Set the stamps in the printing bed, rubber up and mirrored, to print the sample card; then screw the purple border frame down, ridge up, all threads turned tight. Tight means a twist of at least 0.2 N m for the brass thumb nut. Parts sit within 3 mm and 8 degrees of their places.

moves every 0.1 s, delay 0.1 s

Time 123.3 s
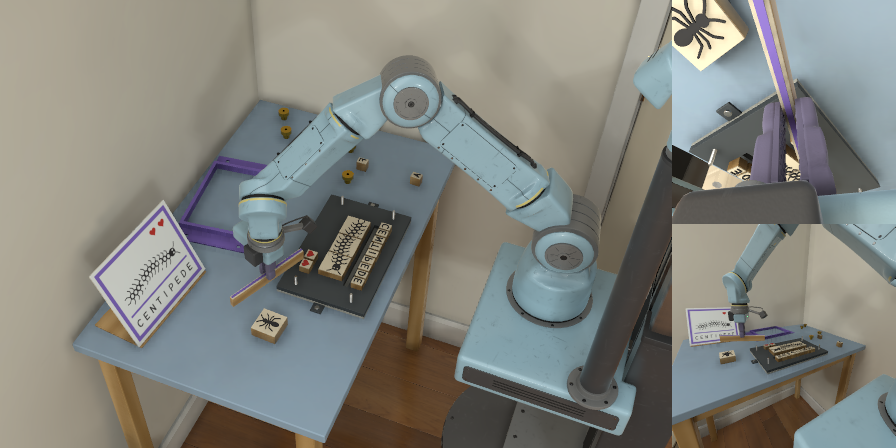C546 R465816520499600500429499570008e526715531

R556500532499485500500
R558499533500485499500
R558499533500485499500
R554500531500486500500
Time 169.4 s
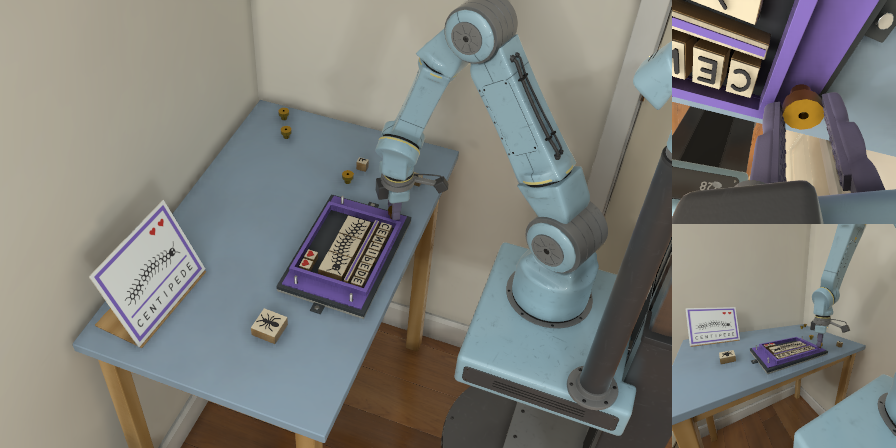C546 R526826569499600500492499600025e556701555

R495501502500558500500
R495501504500558500500
R496501505500559500500
R497501505500558500500
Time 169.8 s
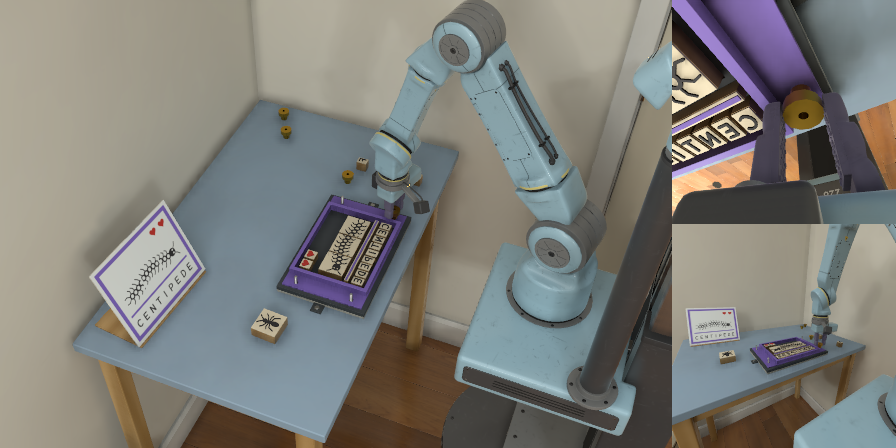C546 R524826570499600500572500570025e550701549

R499501506500558500500
R501501506500558500500
R503501505500558500500
R504500504500557500500
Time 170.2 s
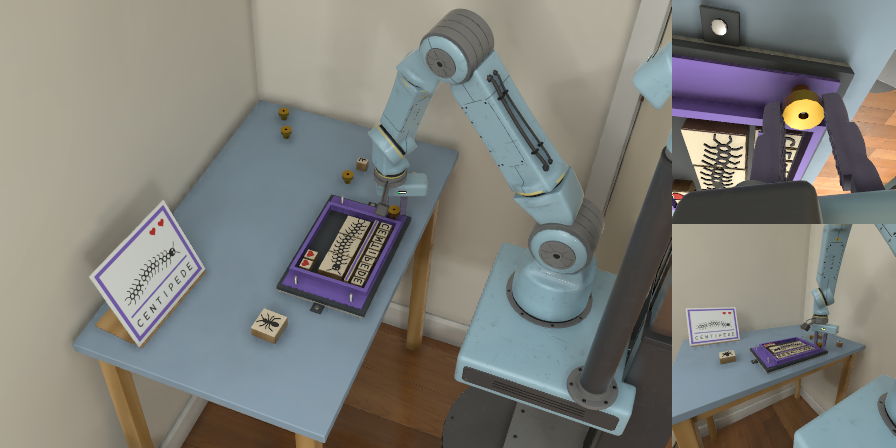C546 R523827572499600500599501489025e545702543

R505500503500558500500
R506500502500558500500
R507500500500559500500e489504487
R506500499500553500500e490504488
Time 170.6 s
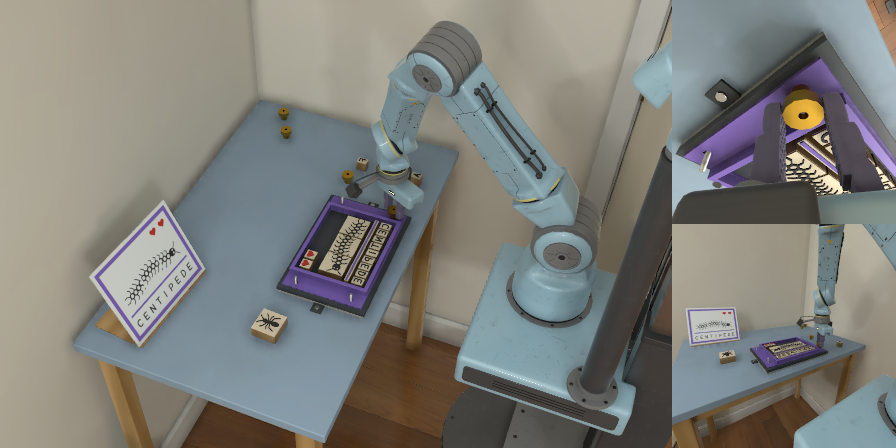C546 R524827574499600500556501417025e539705537

R504500498499535500500e493503491
R502500497499513500500e497501496
hold
hold
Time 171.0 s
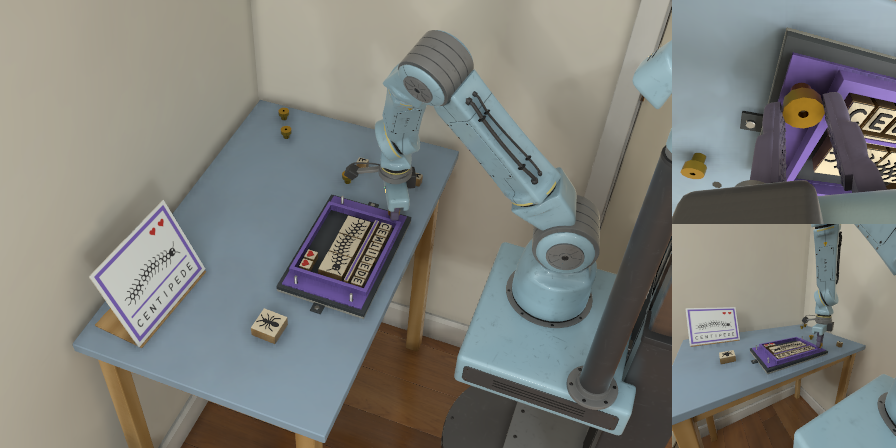C546 R525827575499600501508501400026e536706534

R502500497499508500500
R503500497499515500500
R502500497499512500500
hold
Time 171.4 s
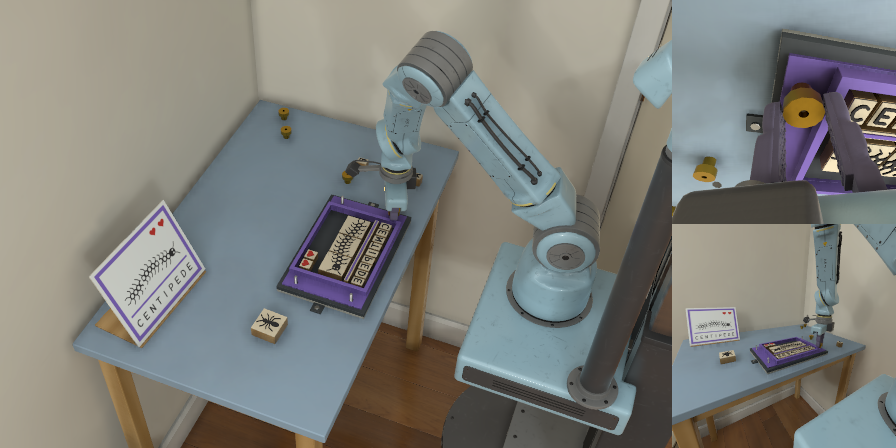C546 R526827575499600501496501400026e536706533

hold
R501500497499500499510
R501500497499500499508
hold
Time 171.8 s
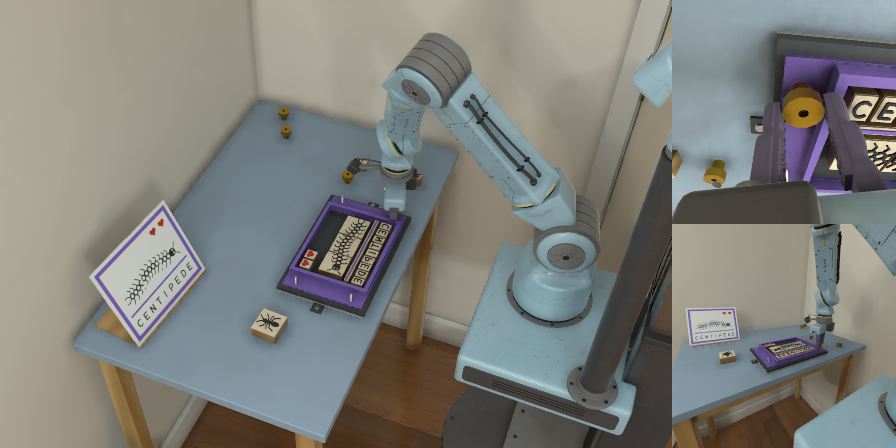C546 R526827575499600501492500400027e535706533

hold
R501499497
R499490501500497500500
R495481508501494500500
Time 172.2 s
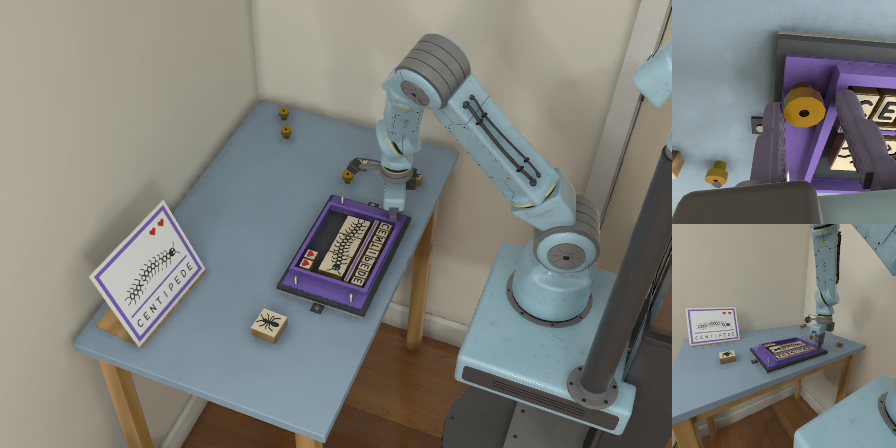C546 R526826575499600501491500400034e535706532

R482484526504484500500
R468494543507473500500
R460500552509467500500
R458500554511465499500
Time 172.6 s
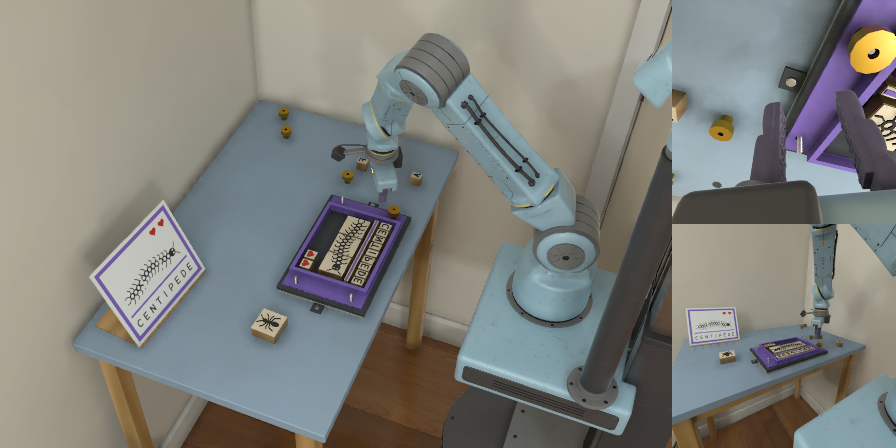C546 R516821588498600508520508402034e535707533

R457501554512465497500
R456501554512465496500
R457501555512466495500
R457501556512466494500
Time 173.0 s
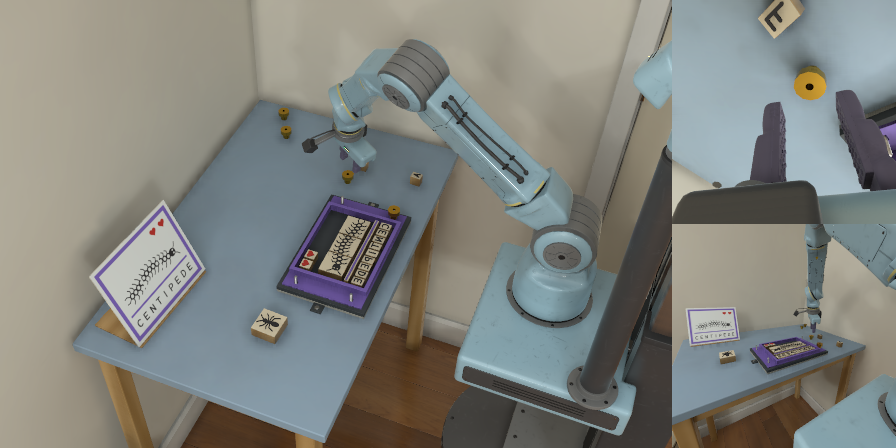C546 R498821612494597523566521428034e529716544

R456501554513466493500
R457500554513467492500
R459501551513469491500
R462501548512472490500
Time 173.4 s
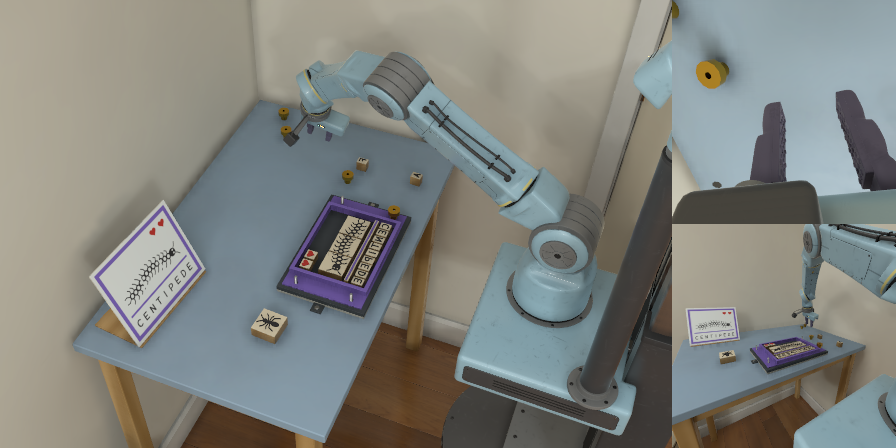C546 R479821635490592537594521472034e523731556

R466501542511475491500
R470501537510479492500
R475501532509482493500
R478504527507484493500
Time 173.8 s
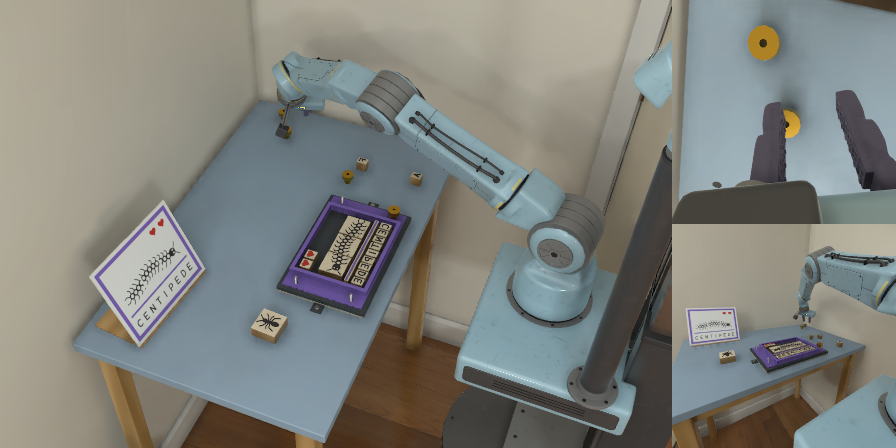C546 R465821652488587547599509508034e520749567

R483511522506488494500
R489511514504492497500
R495506506
hold
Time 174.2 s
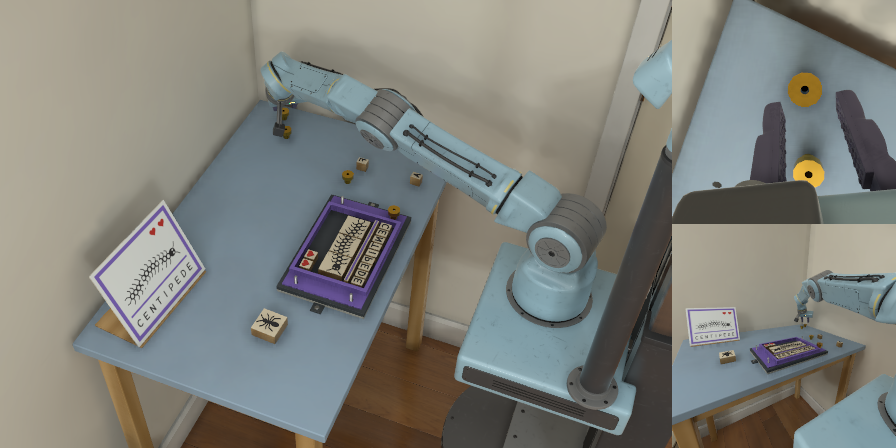C546 R459824661486585551597501524034e521766575

hold
R499501500
hold
hold
R500503501500492500500
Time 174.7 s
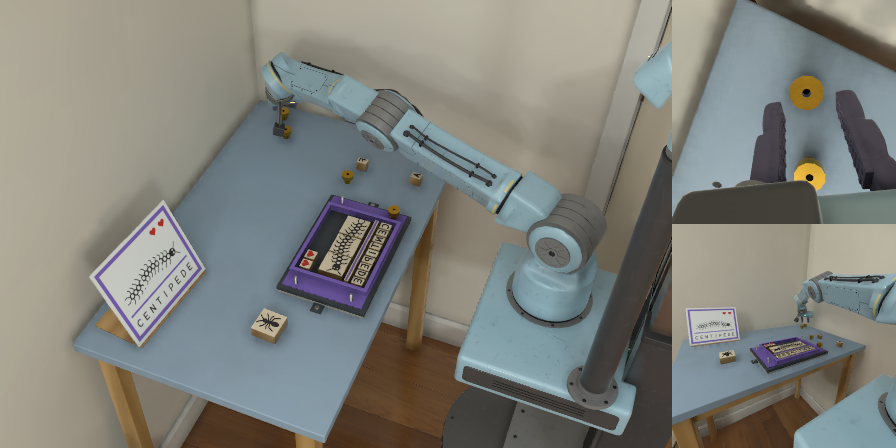C546 R459824661486585551597501524034e521767576

R500506502500485500500
R501508503500483500500
R500510502500485500500
R501513502500491500500
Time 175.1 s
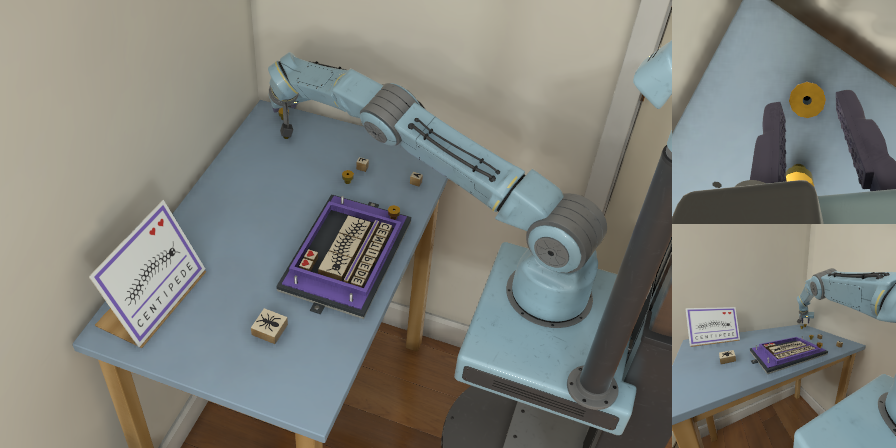C546 R459826661478585548591501541034e523764578

R501512501500497500466
R501508500
hold
hold
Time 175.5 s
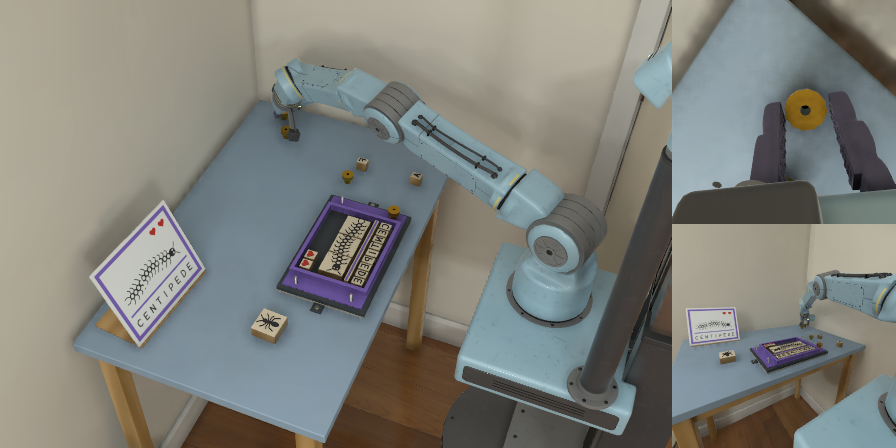C546 R459831662474585547588501548026e525765580

hold
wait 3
R500498500
R500488500
R500476498500499499500
